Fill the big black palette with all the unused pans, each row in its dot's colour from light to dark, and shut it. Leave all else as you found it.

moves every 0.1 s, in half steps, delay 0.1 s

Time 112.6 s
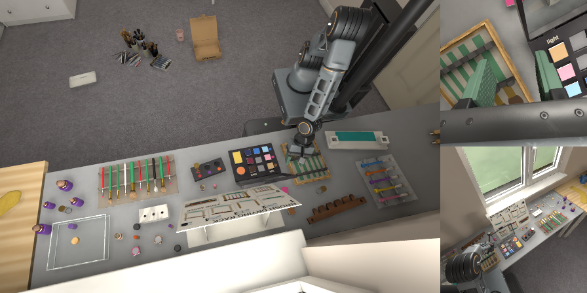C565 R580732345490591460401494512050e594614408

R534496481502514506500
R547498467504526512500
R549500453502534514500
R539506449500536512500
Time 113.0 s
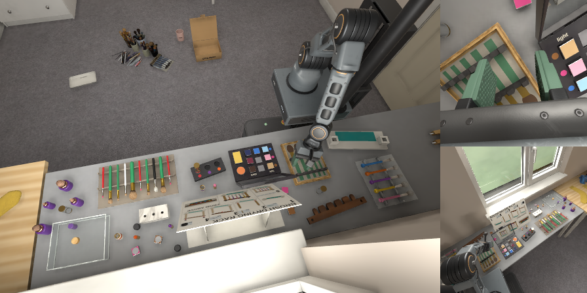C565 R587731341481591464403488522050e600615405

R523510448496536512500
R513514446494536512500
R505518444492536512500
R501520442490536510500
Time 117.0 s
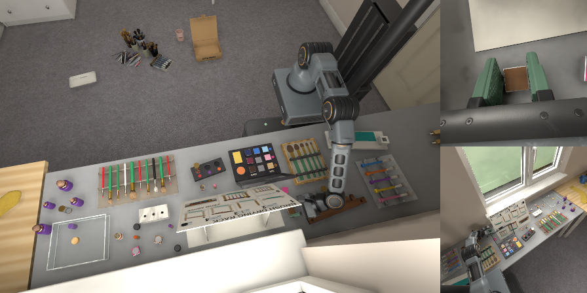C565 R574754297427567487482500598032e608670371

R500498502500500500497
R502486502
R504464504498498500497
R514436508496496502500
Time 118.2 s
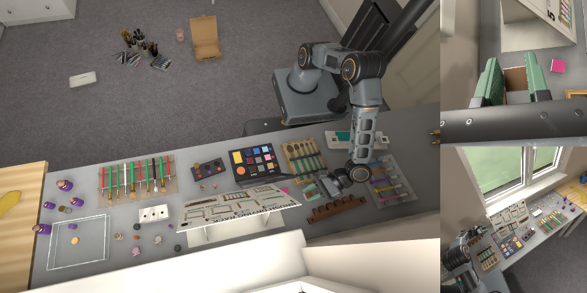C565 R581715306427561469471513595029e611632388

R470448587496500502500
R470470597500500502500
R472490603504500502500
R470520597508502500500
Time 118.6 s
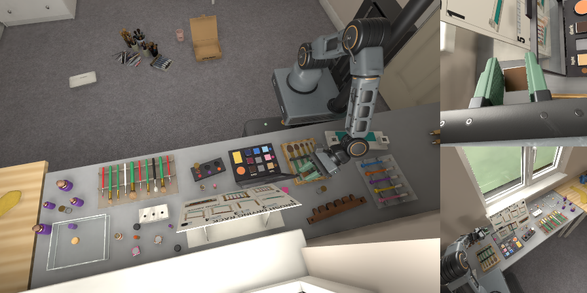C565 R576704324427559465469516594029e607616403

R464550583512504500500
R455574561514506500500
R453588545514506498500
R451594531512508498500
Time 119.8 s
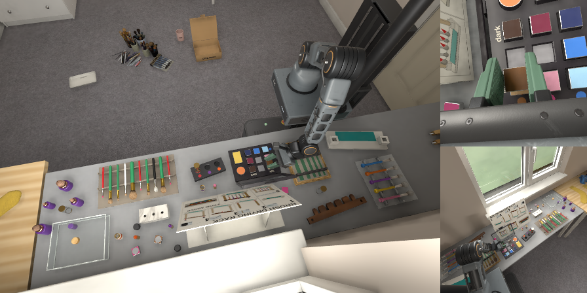C565 R553744349427567486481500598029e595631388

hold
R500500500
R488506498
R474512494
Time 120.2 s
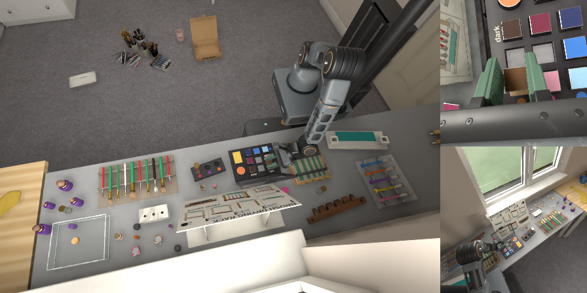C565 R553744349427567486481500598029e595632388

R466518493
R466518493500498500500
R474518494
R486516498
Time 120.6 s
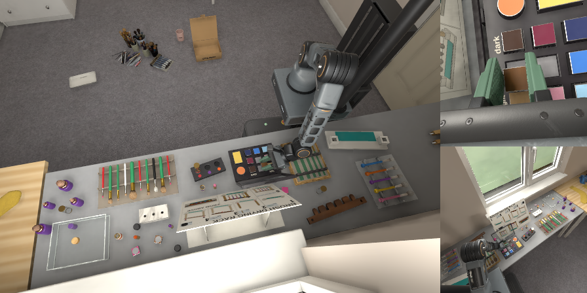C565 R547747347427567485480500598029e590635386

R494516500
R498514500500500500505
R500510500
R500506500
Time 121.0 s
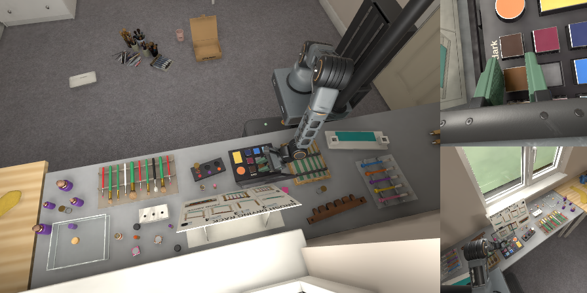C565 R545751347427567485480500598029e589638384

R500504500
hold
hold
hold
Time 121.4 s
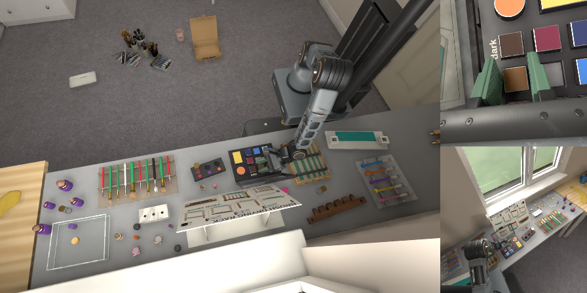C565 R545752347427567485480500598034e589639384

hold
R502476502
R506450504502500502500
R514422506502498502500
R520404508502496502500
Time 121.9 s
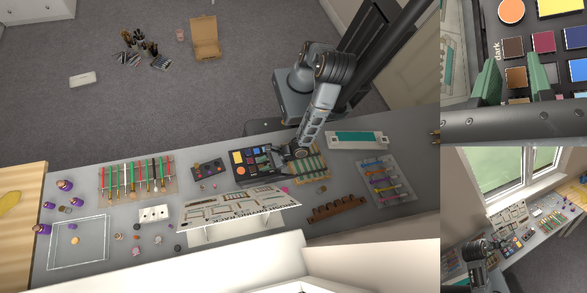C565 R546745348427567486480499598034e589635386

R524392504502496502500
R528390493500494502516
R534396475498492502500
R539404457496492500500
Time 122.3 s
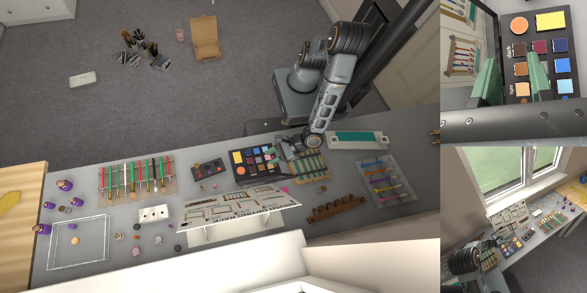C565 R551722347427566483476499597034e595619399

R543418435494490500500
R547436419496488498500
R548460407498488496500
R546482399500488494500
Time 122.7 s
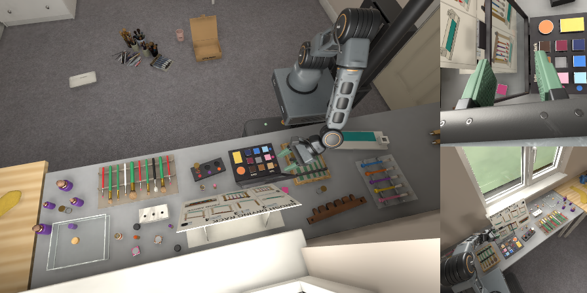C565 R561706332429566475468502595050e600614406

R542504401504488494500
R536520409506490494500
R527526431504492496500
R515522456502494496500
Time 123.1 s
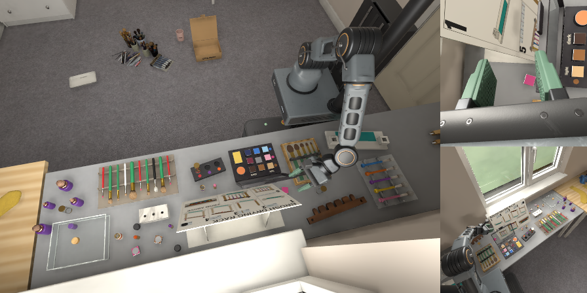C565 R569707313434570472462500592050e603621397

R508512478
hold
hold
hold
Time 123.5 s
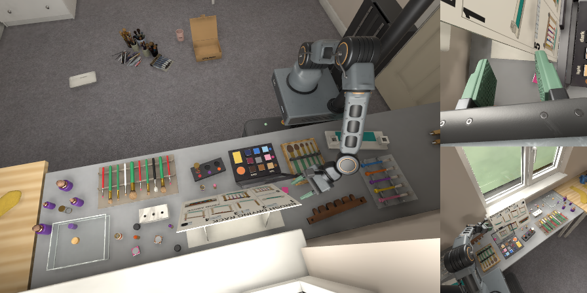C565 R571710308435571471460500592050e603626392

R498520502
R498538502
R498546508
R496540516
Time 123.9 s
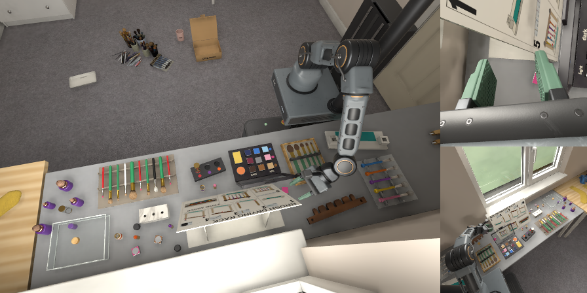C565 R570715309435571471460500592050e603627391

R495522530
R491502540
R491490546
R491490546
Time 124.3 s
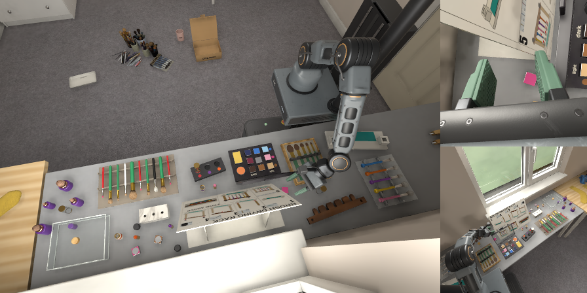C565 R569718315435570471460500591050e603626392

R491492540
R491496536
R493496530
R494494524
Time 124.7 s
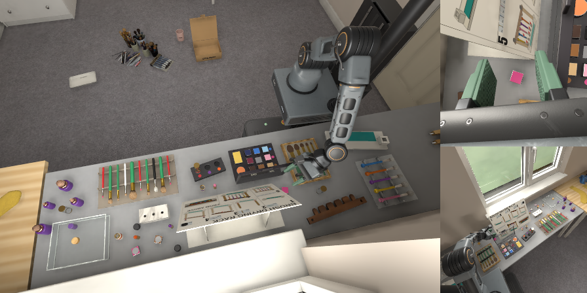C565 R567717324435571471460500591050e602621397

R498480508
R502466492
R504464486
R502470488
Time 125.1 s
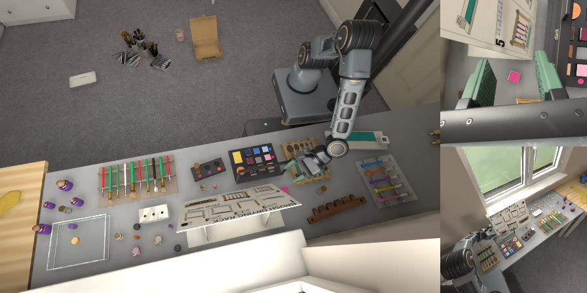C565 R567712324435571471460500591050e602618400

R500482494
hold
hold
hold
R514514484498506494500
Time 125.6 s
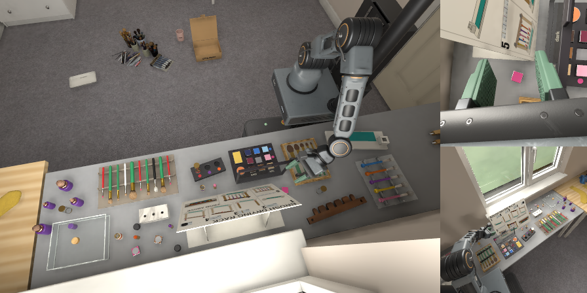C565 R567709323435571471460500592050e602617401

R529530469496514488500
R537558469500520484500
R538580483504526480500
R530590495506530480500
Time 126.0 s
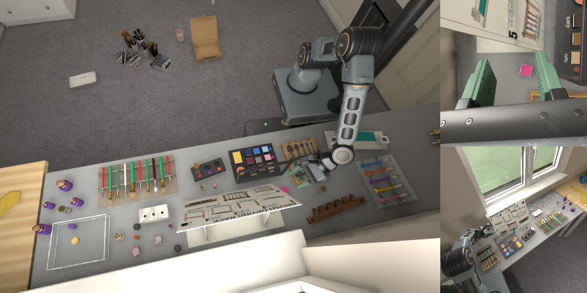C565 R572715319438575476468504595050e603623395

R518590504506530482500
R506584512508530484500
R500574514506528486500
R498556512504520488500
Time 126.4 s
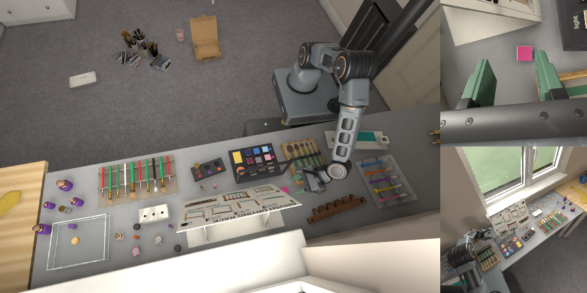C565 R577734319445583493491502600050e604635385

R496536508504514492500
R498518504
hold
hold
